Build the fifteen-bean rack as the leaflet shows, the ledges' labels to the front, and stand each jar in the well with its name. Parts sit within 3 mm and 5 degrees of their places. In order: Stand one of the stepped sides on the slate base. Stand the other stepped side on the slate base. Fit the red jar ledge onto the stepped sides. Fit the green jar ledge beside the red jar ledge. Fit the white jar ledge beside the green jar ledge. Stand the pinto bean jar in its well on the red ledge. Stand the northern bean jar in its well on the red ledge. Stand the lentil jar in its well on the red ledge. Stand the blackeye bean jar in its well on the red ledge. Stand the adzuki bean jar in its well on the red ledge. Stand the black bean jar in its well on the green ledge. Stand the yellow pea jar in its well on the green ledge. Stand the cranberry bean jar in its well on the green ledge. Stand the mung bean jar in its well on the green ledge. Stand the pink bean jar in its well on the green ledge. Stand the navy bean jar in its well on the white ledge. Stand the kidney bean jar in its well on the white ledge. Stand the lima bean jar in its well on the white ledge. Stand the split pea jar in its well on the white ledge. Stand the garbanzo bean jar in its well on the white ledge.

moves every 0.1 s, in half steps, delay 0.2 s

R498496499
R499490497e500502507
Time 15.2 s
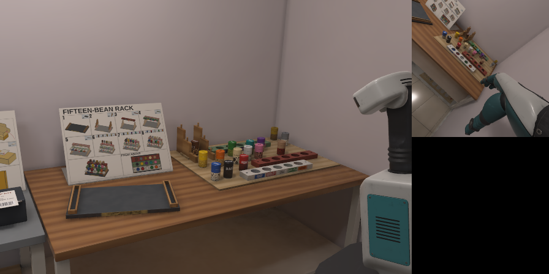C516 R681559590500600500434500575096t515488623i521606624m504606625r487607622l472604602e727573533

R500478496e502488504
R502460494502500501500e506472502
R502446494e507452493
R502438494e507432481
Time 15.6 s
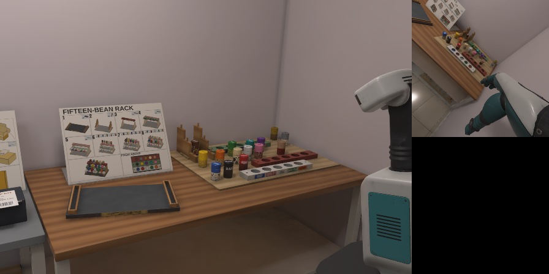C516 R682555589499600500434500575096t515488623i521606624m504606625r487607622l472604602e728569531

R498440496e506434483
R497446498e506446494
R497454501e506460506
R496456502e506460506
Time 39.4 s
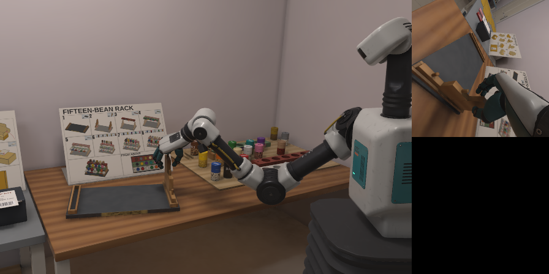C516 R471620583487588545403498477030t515524624i524569625m506570625r490541564l479538558e560626555

R498438521503492497500r500499502l500500501
R495436547503484494500t500497500i500503500m500503500
R490456576504476490500
R487482593507472487500m500502500
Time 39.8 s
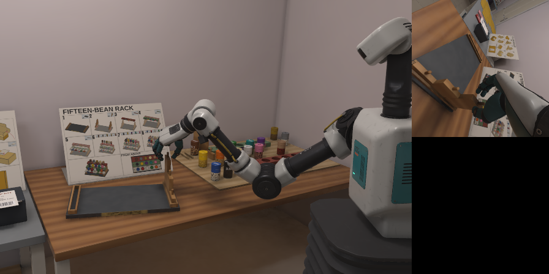C516 R470610587487588546404500471031t514524624i524570625m506570625r490540566l479539559e555619560

R486494603507468487500
R487496593507470490500
R492494575506476492500
R495494547506484494500
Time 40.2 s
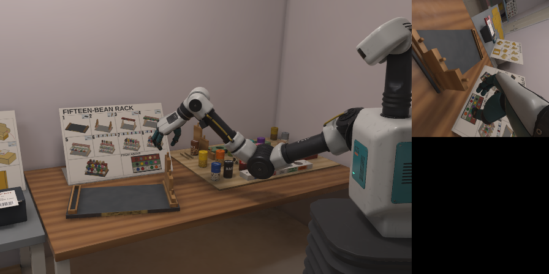C516 R467609608485587547413511452036t514521624i524572625m506572625r490540566l479539559e554607574

R498494521
hold
R501496499
R503496500500500500500
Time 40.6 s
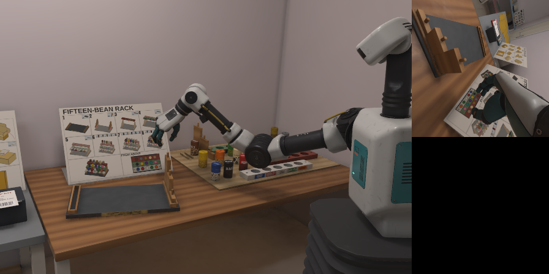C516 R466608614484586548417514446036t514521624i524572625m506572625r490540566l479539559e553602577

hold
R503496497
B504495494
B511484481
B519472465
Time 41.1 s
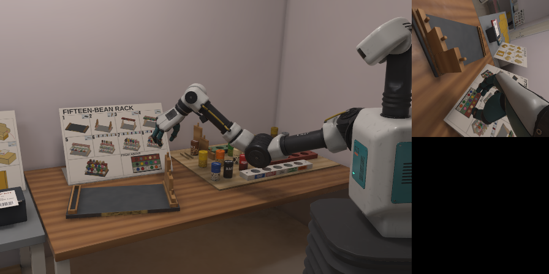C516 R466608614484586548417514446036t514521624i524572625m506572625r490540566l479539559e553602578

B525463454
B529458449
B527460452
B521469463
